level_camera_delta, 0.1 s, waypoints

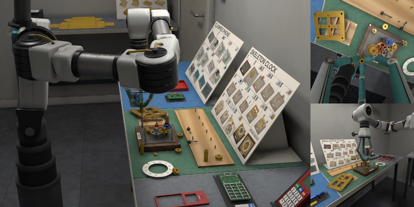R -52 563 1359, 2 100 2, 1 2 -100, 8, tips 0 -12 199, 9 5 199, -8 4 199. Camera 683, 0 38 92, 100 1 0

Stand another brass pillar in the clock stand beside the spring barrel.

R503499495500500500492t500504499i494496498m506496497
